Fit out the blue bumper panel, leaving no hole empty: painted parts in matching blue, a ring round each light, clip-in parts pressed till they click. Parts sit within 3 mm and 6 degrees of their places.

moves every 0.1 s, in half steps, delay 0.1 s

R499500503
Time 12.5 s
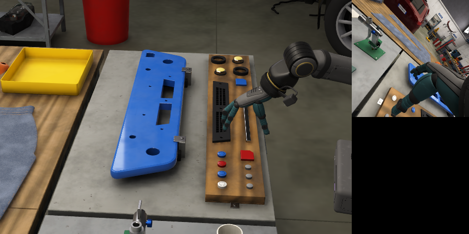C530 R547681547500600500403500523080t513490603i518589604m503590605e642662568

R499494503
R499482503e500484500
R499466503e500466500
R499446503e498450501
R501432502e495444503
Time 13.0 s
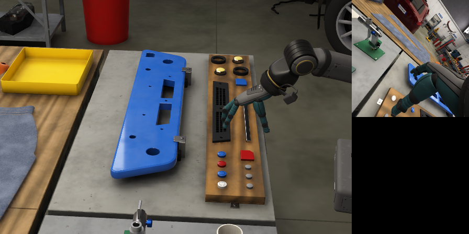C530 R547679547500600500403500523080t513490603i518589604m503590605e642661568

R501432502e495444503
R499438503e496446502
R499444503e498446501
R499446503e500446500
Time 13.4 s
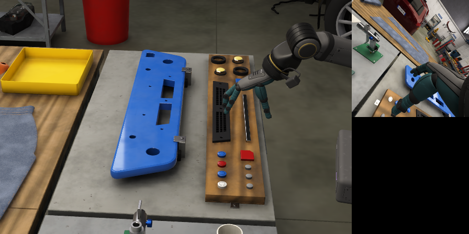C530 R547669547500600500403500523080t513490603i518589604m503590605e642652568

R499446503e500446500
R499448503e501446497
R499448503e501444497
R498452501e504444495
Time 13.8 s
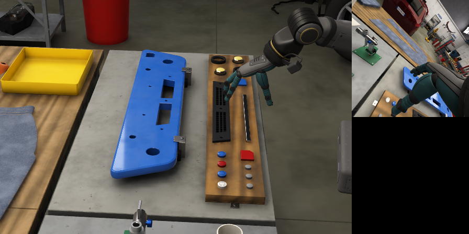C530 R547660547500600500403500523080t513490603i518589604m503590605e641643568

R499464503e505454497
Re505472497
R499492503
hold
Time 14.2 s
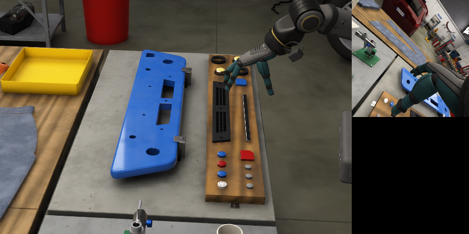C530 R547654547500600500403500523080t513490603i518589604m503590605e642636568

hold
hold
B503499502
B511494507
B524486516
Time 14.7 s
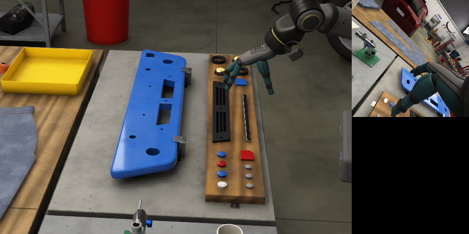C530 R547654547500600500403500523080t513490603i518589604m503590605e642635568

B538479525
B548474532
B554471535
B554471535
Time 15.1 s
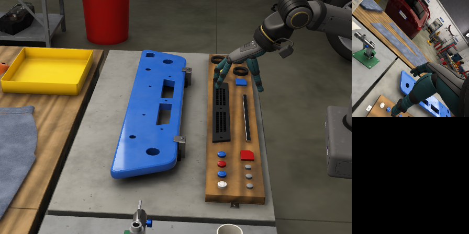C530 R539654550500600500401500516080t513490603i518589604m503590605e633635576

B551473533
B543477529
B532482522
B518490512
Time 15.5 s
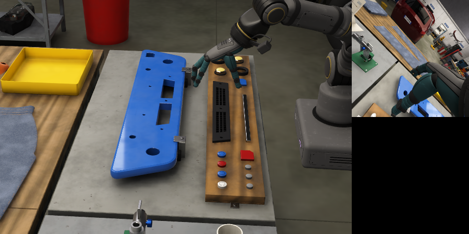C530 R527654553500600500400500507080t513490603i518589604m503590605e619635588

hold
hold
hold
hold
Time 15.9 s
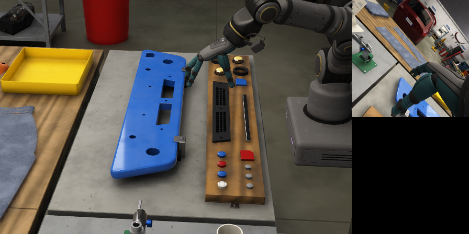C530 R525654553500600500400500505080t513490603i518589604m503590605e615635590

hold
hold
Re499486514
Re495476525
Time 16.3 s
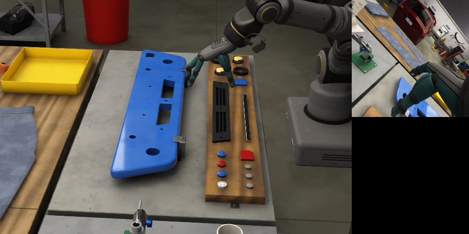C530 R525654553500600500400500505080t513490603i518589604m503590605e615635590

Re493470533
R500504513t500506501i500494501m500494500
R503512528t500511501i500489501m500488500
R508526553t500509502i500494501m500496500
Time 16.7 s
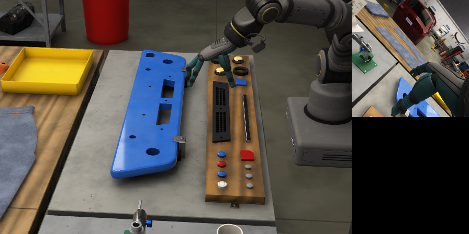C530 R525654553500600500400500505080t513491604i518587605m503588605e615632594

R511540576t501525501i500485501m500491500e550462544
R513554602t500502500i500498500m500496500
R515564619t500511500i500492500m500495500
R518572628t502528494i499480498m500488499
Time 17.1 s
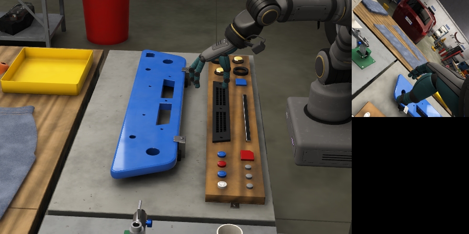C530 R527659563500600500400500505053t513510606i518573606m503577605e622626600

R520576632t500493499i500504499m500501500
R521578634
R519578635
R519576635
